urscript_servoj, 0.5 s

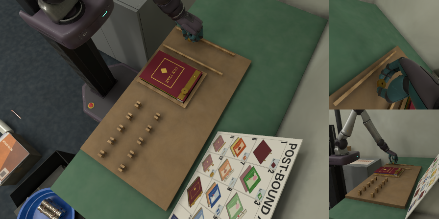R joints -6 38 27 117 58 -21 -60, 481 230 62, 0 1 -100, 94 33 0, 17, tips 15 29 124, 24 61 125, 6 61 125, -10 41 57, -21 41 52. Torso joints 717. Base. Camera 707 -290 702, -21 27 -94, 84 53 -4
servoj([-0.1065, 0.6646, 0.4662, 2.0488, 1.0162, -0.3583, -1.0431])
rq_move(211)
set_thumb([0.015, 0.029, 0.124])
set_index([0.024, 0.061, 0.125])
set_middle([0.006, 0.061, 0.125])
set_ring([-0.010, 0.041, 0.057])
set_little([-0.021, 0.041, 0.052])
set_torso([0.717])
set_base([0.000, 0.000, 0.0000])

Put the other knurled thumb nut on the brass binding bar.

servoj([0.3592, 0.8644, 0.6362, 1.6716, 0.2996, 0.5718, -1.5786])
rq_move(252)
set_thumb([0.016, 0.045, 0.119])
set_index([0.023, 0.053, 0.122])
set_middle([0.006, 0.053, 0.121])
set_ring([-0.010, 0.042, 0.056])
set_little([-0.021, 0.041, 0.051])
set_base([0.000, 0.000, 0.0001])
